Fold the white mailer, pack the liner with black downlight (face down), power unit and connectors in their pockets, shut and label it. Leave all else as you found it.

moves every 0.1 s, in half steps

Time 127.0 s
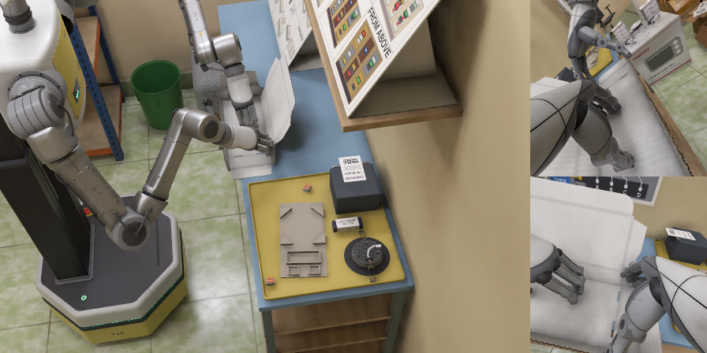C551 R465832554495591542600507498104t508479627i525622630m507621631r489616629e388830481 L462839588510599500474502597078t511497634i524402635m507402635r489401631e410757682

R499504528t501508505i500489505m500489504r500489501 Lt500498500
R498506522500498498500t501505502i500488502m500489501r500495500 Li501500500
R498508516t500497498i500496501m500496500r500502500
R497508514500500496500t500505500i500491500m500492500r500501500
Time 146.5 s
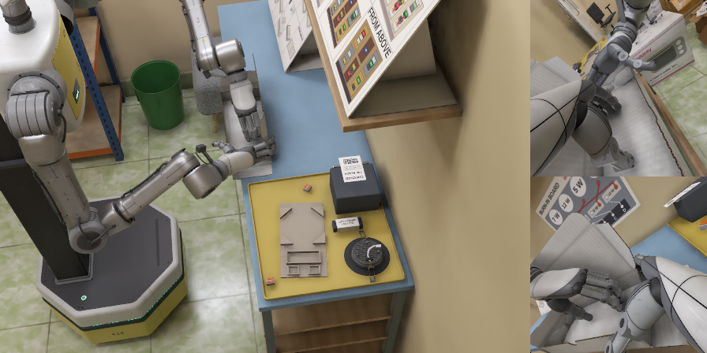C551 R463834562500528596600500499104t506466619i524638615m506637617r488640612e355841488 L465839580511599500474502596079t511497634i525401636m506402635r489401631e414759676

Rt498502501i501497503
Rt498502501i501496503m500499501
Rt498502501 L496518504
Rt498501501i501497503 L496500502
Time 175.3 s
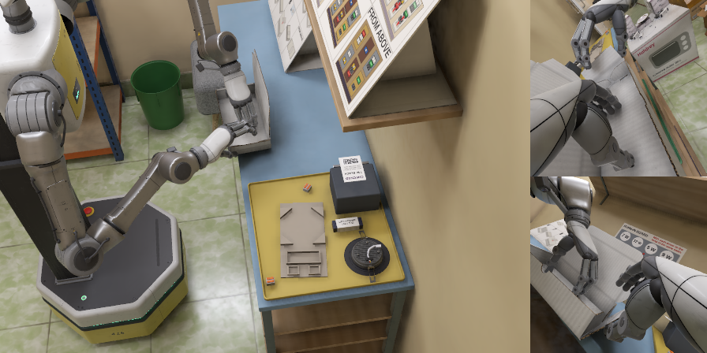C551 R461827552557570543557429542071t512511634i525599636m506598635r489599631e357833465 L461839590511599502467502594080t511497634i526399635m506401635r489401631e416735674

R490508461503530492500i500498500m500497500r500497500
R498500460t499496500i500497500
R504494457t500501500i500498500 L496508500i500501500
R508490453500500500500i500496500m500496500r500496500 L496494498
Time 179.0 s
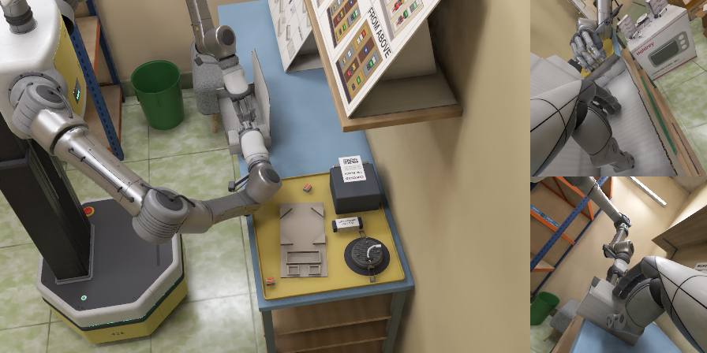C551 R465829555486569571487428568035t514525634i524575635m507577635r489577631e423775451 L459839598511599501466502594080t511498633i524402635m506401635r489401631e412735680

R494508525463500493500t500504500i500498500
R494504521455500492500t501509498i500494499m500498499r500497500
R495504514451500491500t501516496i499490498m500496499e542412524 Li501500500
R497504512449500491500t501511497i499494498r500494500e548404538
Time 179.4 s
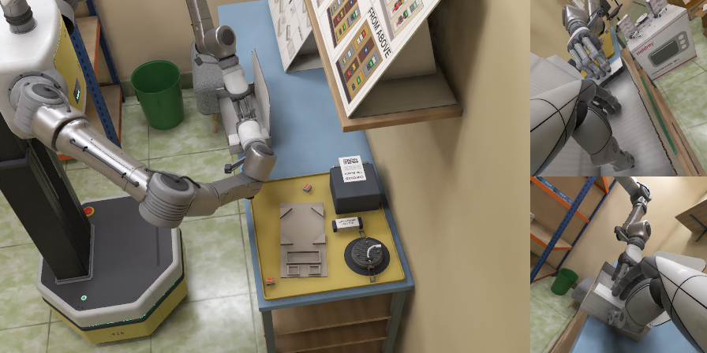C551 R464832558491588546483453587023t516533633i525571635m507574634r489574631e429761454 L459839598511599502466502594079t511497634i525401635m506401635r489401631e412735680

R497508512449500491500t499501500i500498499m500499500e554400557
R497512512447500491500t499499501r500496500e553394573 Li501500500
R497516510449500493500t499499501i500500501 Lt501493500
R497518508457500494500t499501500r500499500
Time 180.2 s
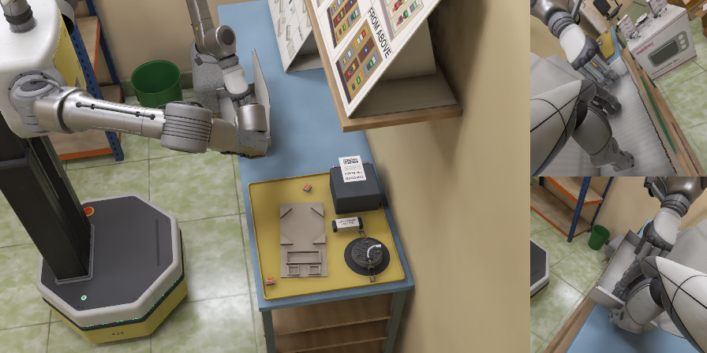C551 R464837559500600497480503598019t516535632i524569635m507571634r489568631e442732476 L459839598511599502466502594079t511497633i525400635m506401635r489401631e412735680

R500500496504498500500t499502500m500499500
R500500496514500503500t499501500 Li500501500
R499500492522500504500t500503499i500497499m500499500r500499500
R501500490524500504500t500504499i500496500m500499500
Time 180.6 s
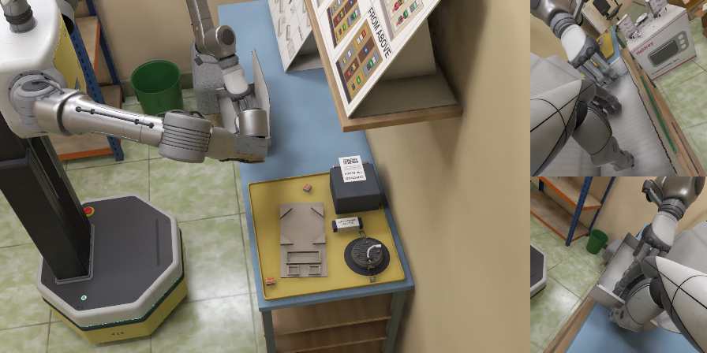C551 R464837558499600505479495598017t516537633i525569634m507570634r489568632e441737471 L459839598511599502466502594079t511496634i526401635m506401635r489401631e412734680

R501500490524500504500t500505499m500498500r500498499 Li500501501
R499500492525500506500t500505499i499494499 Lt501494501i499501501
R499500494516500504500t500506499i499493498m500497500r500497499
Rt500507498i499492498m500497499r500498500
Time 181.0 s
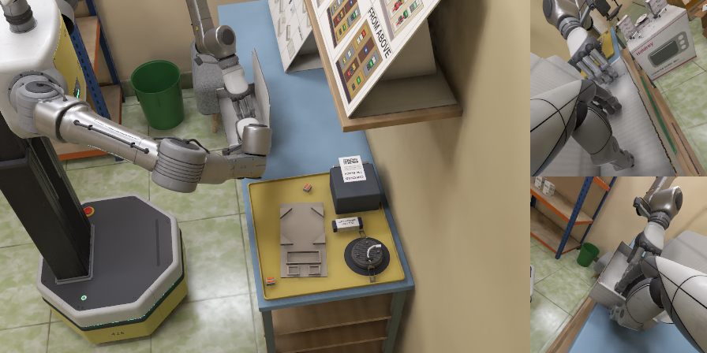C551 R465837557495598520479480596012t517540632i525568635m507569635r489567631e437747463 L459839598511599501467502594079t511496634i525401636m506401635r489401631e412734680

R498498502492500497500t500508497i499491497m500496499 Lt500497500i499499500
R499498506477500494500t500509497i499491497r500498499 Lt500495500i500501500m500501500
R497498506467500495500t500511497i499490497r500497499 Lt500491500i500503500m500503500
R497498506467500495500t500512496m499497499 Lt500488500i500505500m500504500
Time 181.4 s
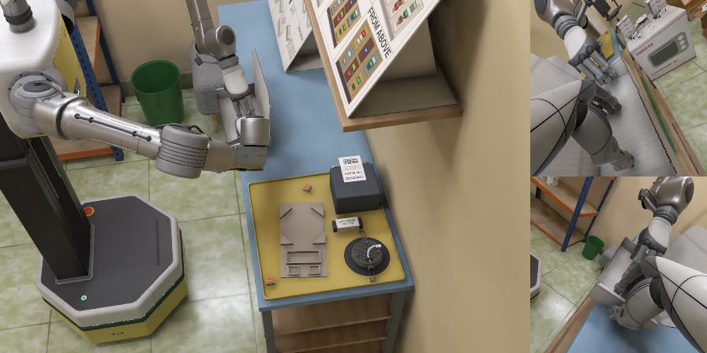C551 R465837558498600507479493597011t517540633i525566635m507567634r489566631e440739469 L459839598511599501467502594078t511497634i525402636m506402635r489401631e412735680

R498500502478500496500t500514495i499490497m499497499r500499500 Lt500489500i500504500m500502500
R500500500490500497500t501517494i499489497m500496499r500499500 L498510498498500500500t500493500
Rt501518493 Lt500495500i500502500m500498500
Rt501519492i498488496 Lt500497500i500501500
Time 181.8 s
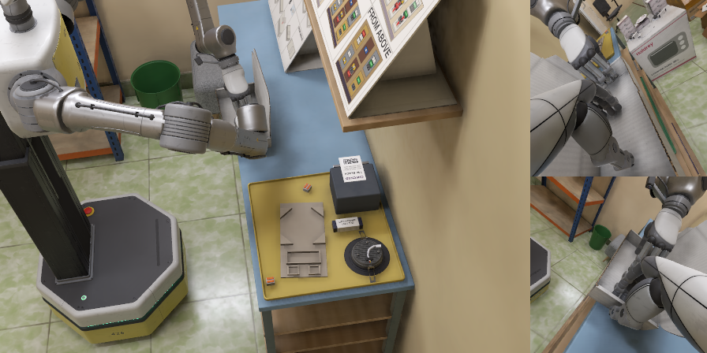C551 R465837558501600497479503598010t517539633i525565635m507566634r489565631e442732476 L459839598511599501467502594076t511496634i525404636m506404635r489401631e412735680

Rt501520492m500496499r500498500 Lt500497500m500498500
Rt501518493i499489496 Lt500498501i500499500
R500502502498498500500t500507498i500495499m500498500r500499500
R501502506498494500500t500499500i501500500m500501500r500501500 Lt500499500i500498500m500499500
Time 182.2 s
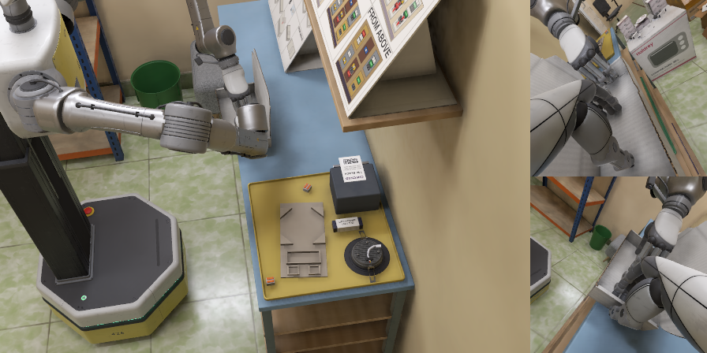C551 R465837558501600497478503598011t517539633i525565635m507566634r489565631e442732476 L459839598511599501467502594077t511496634i525404635m506402635r489401631e412734680

R501502508496494498500i500501500
R501502506494498499500i500502500m500502500r500502500
R500502504494500499500t500501499m500502500r500502500
Rt500500499i500503500m500503500r500503500
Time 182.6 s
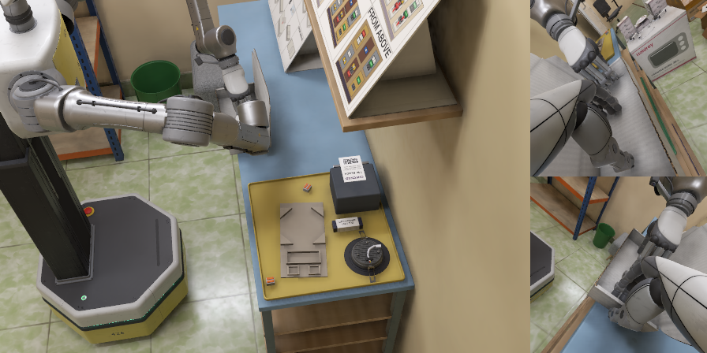C551 R465838559502600493476507597016t516535633i525568635m507568634r489567631e443731479 L459839597511599501467503594078t511497633i524404636m506402635r489401631e412735680

Rt500498499i500504500m500504500r500504500
Rt499497501i500502500m500501501r500499500
Rt499496501i500501500m500497501r500495500
Ri500501500r500495500
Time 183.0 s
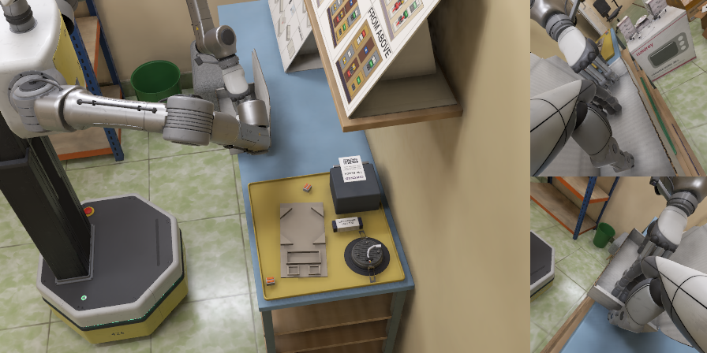C551 R465838559502600493476507597022t515532634i525571635m507569635r489566631e443731480 L459839597511599501467503594078t511497633i524404636m506402635r489401631e412735680

R498500500t500503500i499499500m499500500r500499500
Rt500507498i499497499m500500499
R498498498508500503500t501507498m500500499
R500498496520500504500t500506499i500497500r500499500
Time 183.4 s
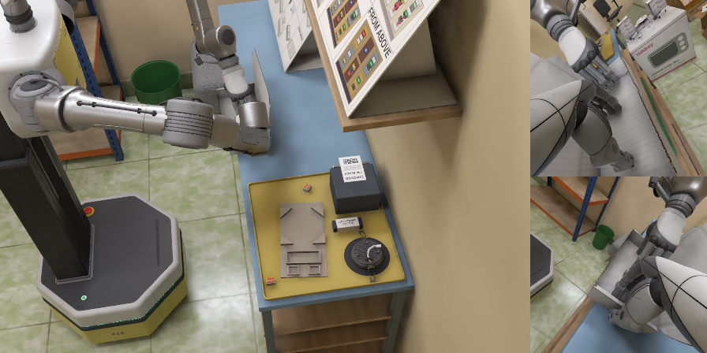C551 R465837559500600497476503597019t516534633i524569634m507569635r488566631e443732478 L459839598510599501467503594077t511497633i524404636m506402635r489401631e412735680

R499498492527500506500t500507499i500497500m500498500
R499498492527500506500t500508498
R499500492527500506500t500509498i500495499m500497500r500498500
R501500494527500506500t500509497i500495498m500497499
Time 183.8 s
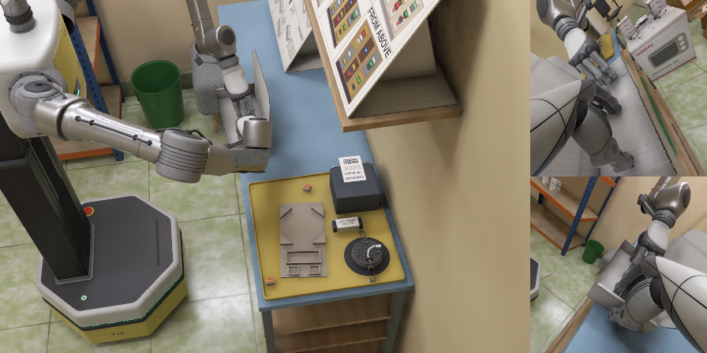C551 R465837558496599516476484596014t516537633i525567635m507567635r488565632e439744467 L459839597511599501467503594078t511497633i524404636m506402635r489401631e412735680

R500500496518500504500t500510497i499494498r500497499
Rt500510497m500497499
R498500502t500511497i499495499r500496498
Rt500512496i500494498
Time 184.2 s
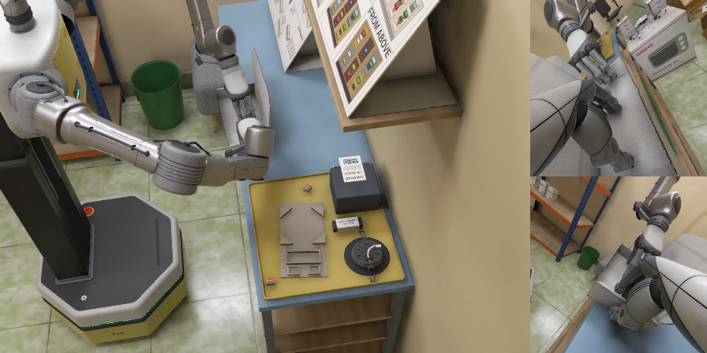C551 R465837558494597522476478595011t517538633i524565634m507565634r488564631e437749463 L459839597511599501467503594078t511497633i524404636m506402635r489401631e412735680

Rt500514495m500498499
Rt500515495i499493498m500497499
Rt500513496i499494498r500498499
R497498506488502497500t500505499i500497500m500499500r500499500
R497496510471504493500t500499500i501500500m500501500r500499500
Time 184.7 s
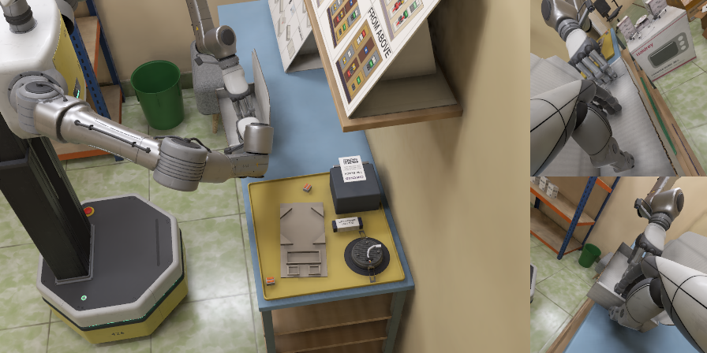C551 R465837558496599516477483596011t516537633i525565634m507565634r488564631e438747464 L459839597511599501467503594078t511497633i524405636m506402635r489401631e412735680

R497496512461504492500i500501500r500501500
R497496510461502492500t500502499i500500499m500499500r500499500
R499496508463500493500m500499500r500501500
R499496508465500493500t500502499i500501500m500501500r500501500
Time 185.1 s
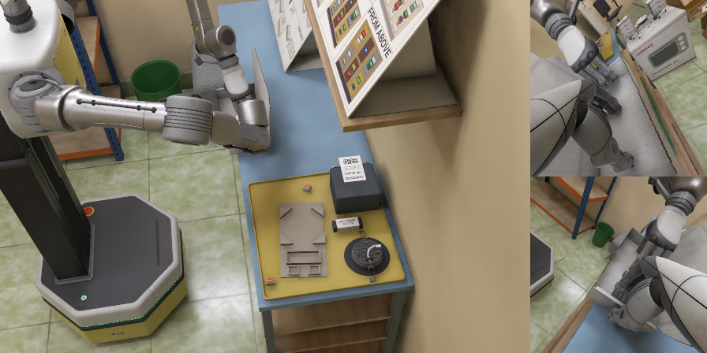C551 R465837559501600493478507597014t516535634i525565634m507565634r488564631e443730480 L459839597510599501467503594078t511497633i524404636m506402635r489401631e412735680

R499494508465500493500i500502500m500503500r500502500
R499494506465500493500t500502500i500504502m500502501r500499500
R500496504471500493500t501514496i499496499m499496499e504456586
R500496502481500494500t503526491i498488497m499491498
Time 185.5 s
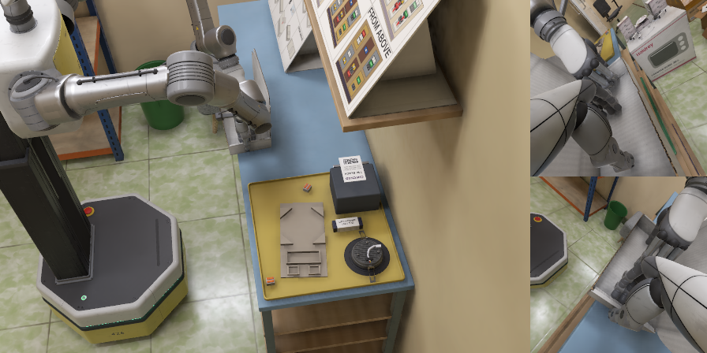C551 R465837559507595470479531593015t516535634i524566634m506568635r488564631e445718499 L459839598511599501467503594077t511497633i524404636m506402635r489401631e412735680

R500498500490500497500t504532486i498484494m499488495
Rt503531486i499488495
R498496502500500500500t503529487i499488495m500488495r500499500e504512496
R496496504t502525489m500495499e503514488
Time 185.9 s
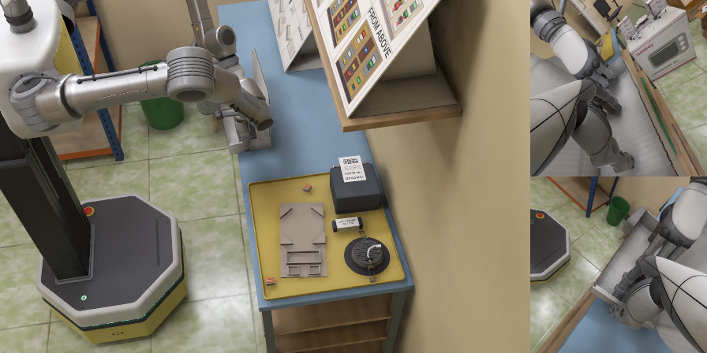C551 R465837558508594467479533592003t517542632i524560632m506561633r488563631e445717501 L459839597510599501467503594078t511498633i524405636m506402635r489401631e412735680

R498496502502500500500t502526488i499492497r500498500e503516486
R500496500t502526488i499491497m500494498
R500496500t502527488i499490497m500492497r500498500 L498508500
Rt501526488i499489496r500498500
Rt501526488i498488496
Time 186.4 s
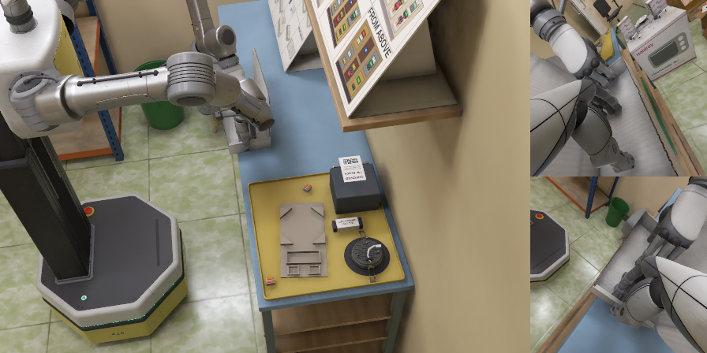C551 R465836558508595468479533592002t517542633i524561633m507561634r488561631e445718499 L459839598510599501467503594078t511498633i524404636m506402635r489401631e412735680

Rt501527488m499491496r500495498
R498498500500500500500t501527487
Rt501527487
Rt500526488i499490496
R498498502502500500500t499520491i500493497m500494497r501498499
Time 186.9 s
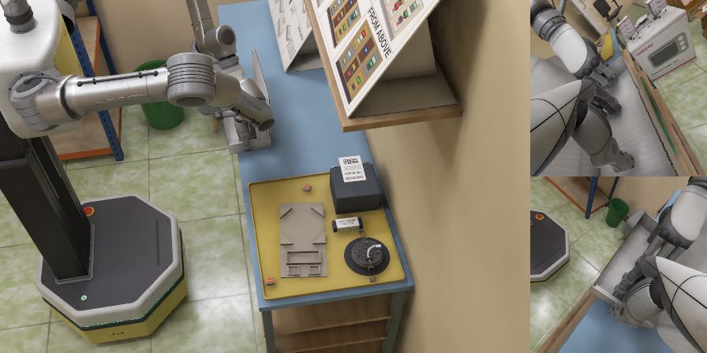C551 R465836558507595469479532592002t517542633i524560634m506561634r488560631e445718498 L459839598510599501467503594078t511498633i524404636m506402635r489401631e412735680

Rt498516494i500496498m500495498
R498500502502500502500t498513495i500497499m500496499r500499500
R498502502t497512496i500498500m500497499
R498504502t497511496i500499500r499500500
